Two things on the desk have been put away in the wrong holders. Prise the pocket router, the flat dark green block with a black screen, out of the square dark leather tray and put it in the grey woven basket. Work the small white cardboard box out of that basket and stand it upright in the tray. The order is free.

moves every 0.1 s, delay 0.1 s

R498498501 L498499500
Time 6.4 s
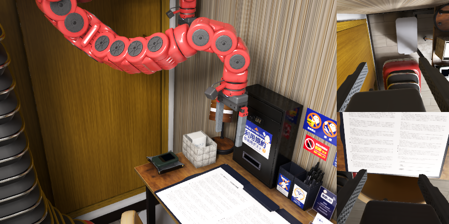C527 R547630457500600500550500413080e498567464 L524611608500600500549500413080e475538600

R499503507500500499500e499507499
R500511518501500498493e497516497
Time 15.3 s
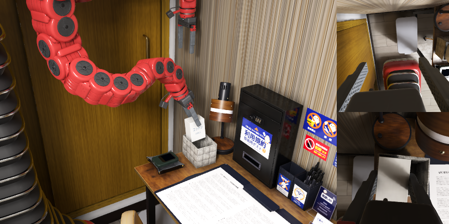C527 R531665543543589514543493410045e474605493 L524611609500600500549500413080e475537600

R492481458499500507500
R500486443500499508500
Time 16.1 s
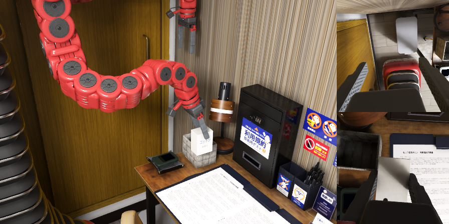C527 R536662509534593514544498410045e474599470 L524611609500600500550500413080e475537600

R500553461500501502500
R497551471500501502500
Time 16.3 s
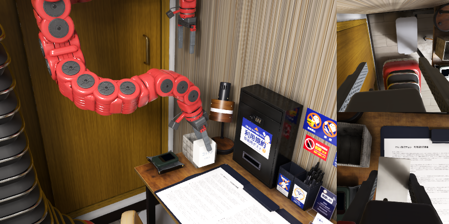C527 R538670502532593515544499410045e473601466 L524611609500600500549500413080e475537600

R496544480
R496533489
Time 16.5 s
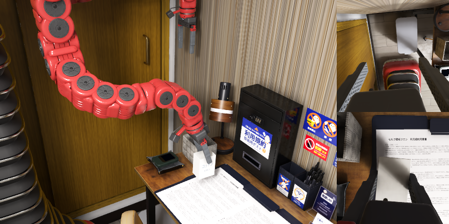C527 R537679497531594515543501410045e472605465 L524611609500600500549500413080e475537600

R497524495
R497514500
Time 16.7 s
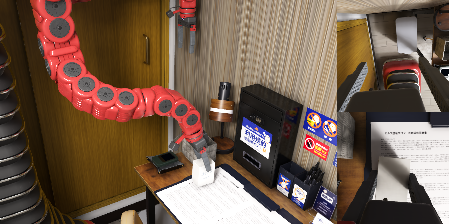C527 R537685495531594515543501410045e471608465 L524611609500600500549500413080e475537600

hold
hold
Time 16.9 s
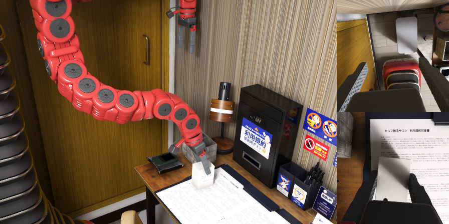C527 R537687495531594515543500410045e470610466 L524611609500600500550500413080e475537600

hold
hold
R499500500500500500525
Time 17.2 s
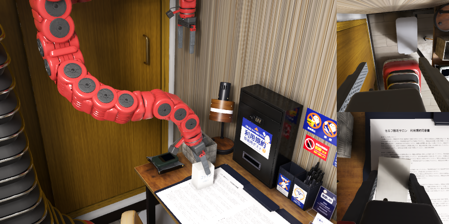C527 R537687495531594515543500410045e470610467 L523611609500600500550500413080e475537600

hold
hold
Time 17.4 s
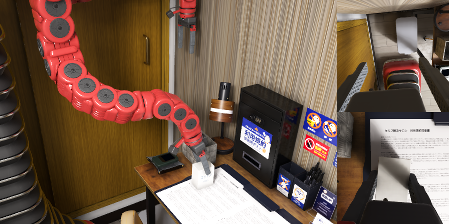C527 R537687495531594515543500410049e470610467 L523611609500600500550500413080e475537600

hold
hold
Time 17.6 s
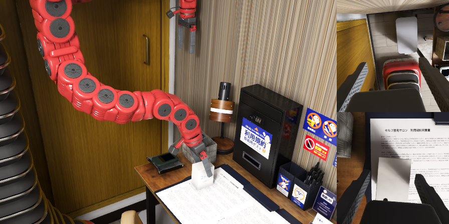C527 R537687495531594515543500410070e470610467 L524611609500600500549500413080e475537600

hold
R498493499
R496483498
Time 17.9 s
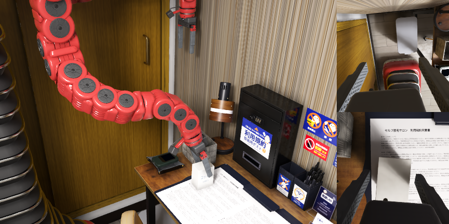C527 R537687495531594515543500410070e470610467 L524611609500600500550500413080e475537600

R493472496
R490464497
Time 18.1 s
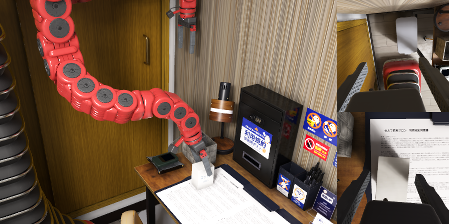C527 R536685494531594515543500410070e470609466 L524611609500600500549500413080e475537600

R485466504499499503500
R481473517498498506500e507484503
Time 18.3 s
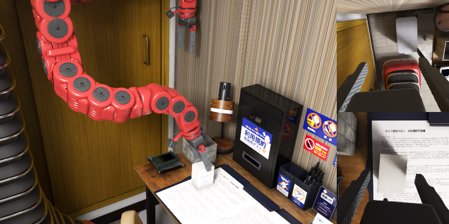C527 R534679494531594514543500410070e469607463 L524611609500600500549500413080e475537600

R476484533497497510504
R472495547495497513500
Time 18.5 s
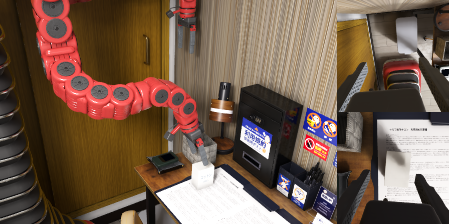C527 R531675497528595514544500410070e469604462 L523611609500600500550500413080e475537600

R467505552494497514506
R464513553493497514500
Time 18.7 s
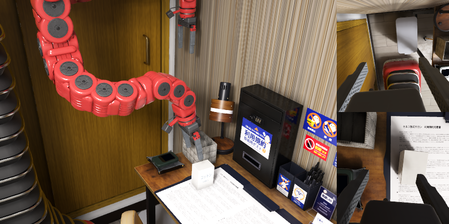C527 R527674504521597511546501411076e471603466 L524611609500600500550500413080e475537600

R461517548493497513500
R459520543493497512500
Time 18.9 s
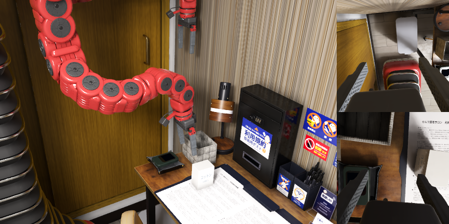C527 R521677513513599508547501412076e473604474 L524611609500600500549500413080e475537600

R463518536494497510500
R469516528495498508500
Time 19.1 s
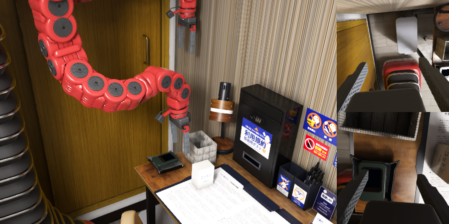C527 R514680520506600504548500412076e474607482 L524611609500600500549500413080e475537600

R480510520497498505500
R489505511
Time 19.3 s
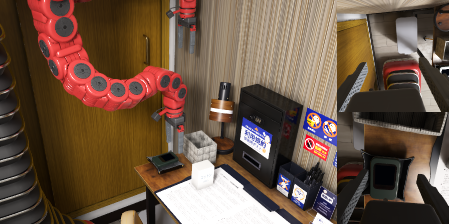C527 R509683525502600501549500413076e474609487 L523611609500600500549500413080e475537600

hold
hold
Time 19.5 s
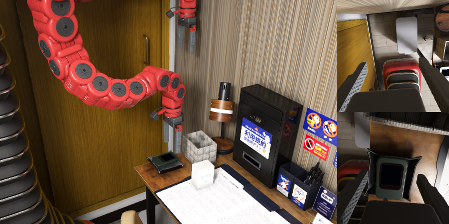C527 R508684527500600500550500413076e474610490 L524611609500600500550500413080e475537600

hold
R499508500
R499518500500501500500
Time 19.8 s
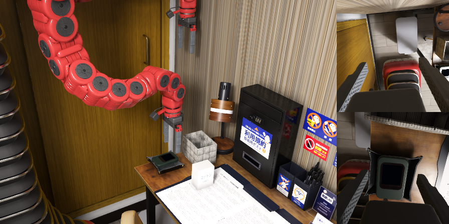C527 R508684527500600500550500414076e474610491 L524611609500600500550500413080e475537600

R499526500
R499528500
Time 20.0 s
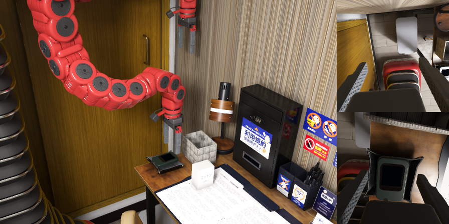C527 R508688527500600500550500413076e473612492 L523611609500600500550500413080e475537600

R499525500500500500500
R499521499
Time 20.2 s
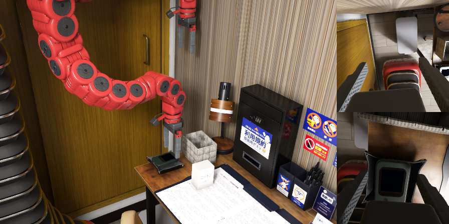C527 R508691527500600500549500413076e473613493 L524611609500600500549500413080e475537600

R500513500
hold
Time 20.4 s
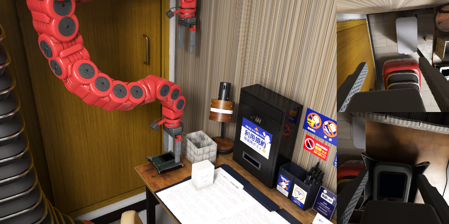C527 R508696527499600500549500413076e473614494 L524611609500600500549500413080e475537600

R499501499
hold
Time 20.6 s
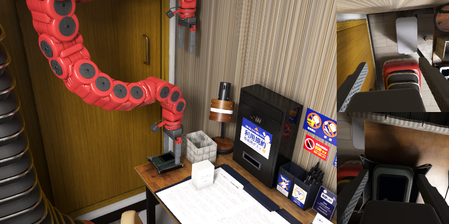C527 R508697527500600500550500413076e472615494 L524611609500600500549500413080e475537600

R499499499500500500474
hold
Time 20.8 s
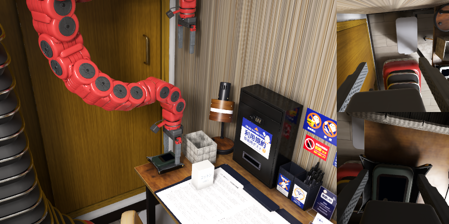C527 R508697527500600500550500413076e472615494 L524611609500600500549500413080e475537600

hold
hold
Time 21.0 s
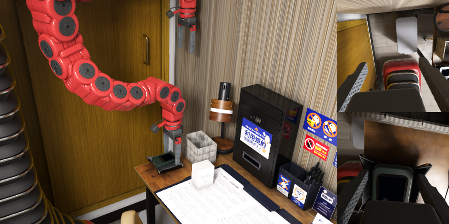C527 R508697527500600500550500413075e472615494 L524611609500600500550500413080e475537600

hold
hold
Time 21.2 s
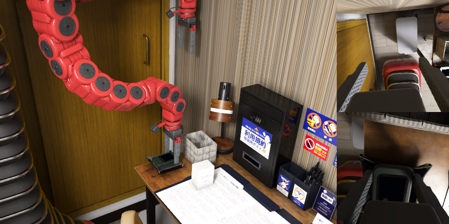C527 R508697527500600500550500413062e472615494 L524611609500600500549500413080e475537600

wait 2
R500486501501500498500
R502474502501500495500e499490488
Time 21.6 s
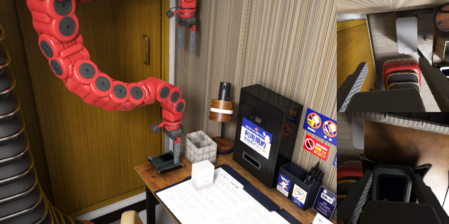C527 R508697527500600500550500413061e472615494 L524611609500600500549500413080e475537600

R506467504502501488500e493489482
R509468507504501482500
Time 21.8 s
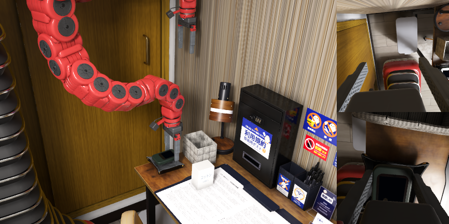C527 R508693527503600501550499413061e472614492 L524611609500600500550500413080e475537600

R511472508505501478500
R512473509506500477500
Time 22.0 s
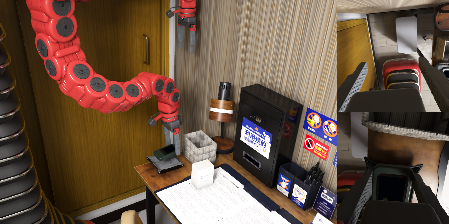C527 R510688528514599503548495413061e470612489 L524611609500600500550500413080e475537600

R513474510506500477500
R514474511507500477500
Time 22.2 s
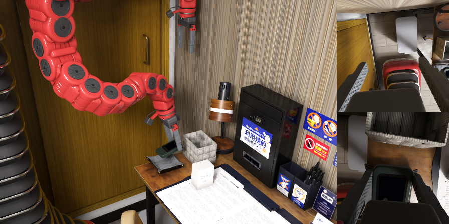C527 R512683529527596506548492412061e466612485 L523611609500600500550500413080e475537600

R516475510507500477500
R517474511507500476500
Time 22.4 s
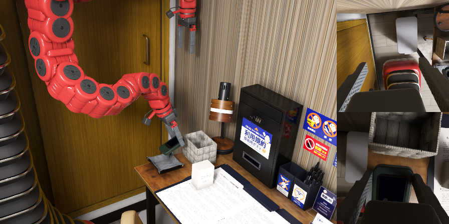C527 R515679531539591509546489412061e463611483 L523611609500600500550500413080e475537600

R518474511508500476500
R518474510508499476500
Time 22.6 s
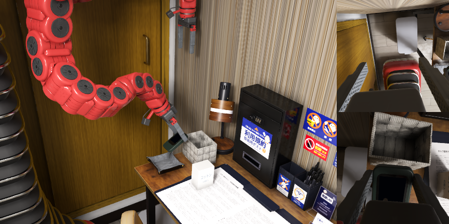C527 R518675533552585513544486411061e460612481 L524611609500600500549500413080e475537600

R518473510509498477500
R519472510509498477500
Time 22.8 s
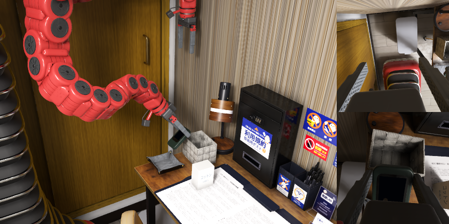C527 R521671535563576517543485411061e457613479 L524611609500600500549500413080e475537600

R519474509509498477500
R519475509510497477500
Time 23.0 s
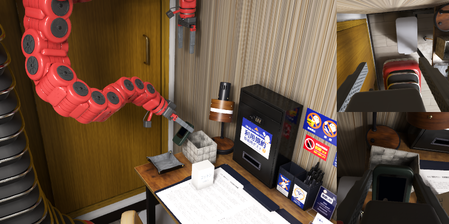C527 R525667536572566521542484410061e455614477 L524611609500600500549500413080e475537600

R520479508510497477500e484520497
R520482507510496478500
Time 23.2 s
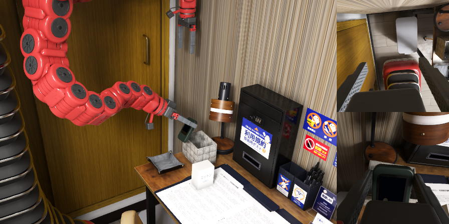C527 R528663538579555526541484410061e452617476 L524611609500600500549500413080e475537600

R518489506508496480500
R513494505506496483500
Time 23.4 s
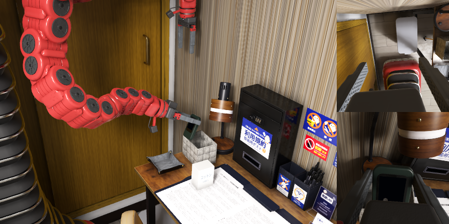C527 R532660539585543531541484410061e449620476 L523611609500600500549500413080e475537600

R507499504
R502500502502499495500
